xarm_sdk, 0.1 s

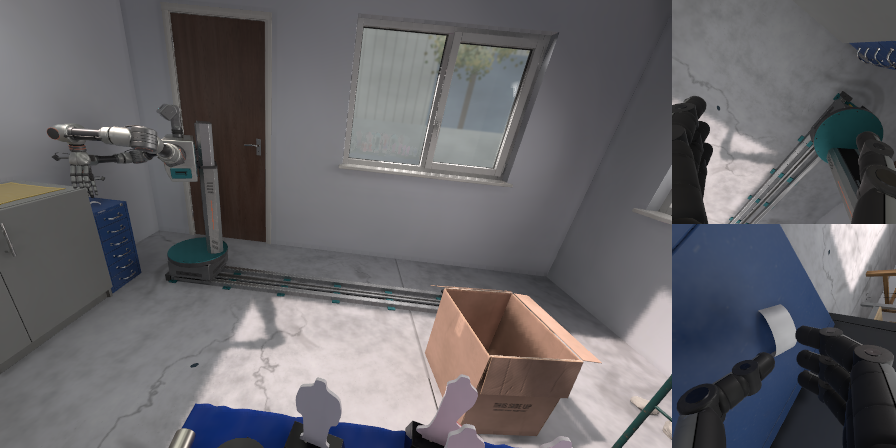R 612 -134 685, -23 64 -73, -25 69 68, 19, tips 0 -17 142, 23 19 145, 0 19 145, -23 19 145. L 441 444 923, 0 0 -100, 0 -100 0, 126, tips 0 76 145, 23 -74 147, 0 -74 147, -23 -74 147. Base. Camera -88 2135 1342, -44 -82 -38, -90 43 10
right.set_servo_cartesian([612.1, -133.7, 685.3, 137.0, -0.1, -160.2])
right.set_gripper_position(126)
right.move_thumb(0.0, -17.4, 142.4)
right.move_index(23.0, 18.9, 145.3)
right.move_middle(0.0, 18.9, 145.3)
right.move_ring(-23.0, 18.9, 145.3)
left.set_servo_cartesian([441.4, 444.0, 923.0, -180.0, 0.0, 0.1])
left.set_gripper_position(850)
left.move_thumb(0.0, 75.7, 144.9)
left.move_index(23.0, -74.1, 146.5)
left.move_middle(0.0, -74.1, 146.5)
left.move_ring(-23.0, -74.1, 146.5)
base.move(0.0, 0.0, 0.0)

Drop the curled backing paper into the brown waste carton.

right.set_servo_cartesian([610.7, -130.9, 675.3, 137.1, -0.1, -160.3])
right.set_gripper_position(201)
right.move_thumb(0.0, -24.4, 144.4)
right.move_index(23.0, 22.9, 147.0)
right.move_middle(0.0, 22.9, 147.0)
right.move_ring(-23.0, 22.9, 147.0)
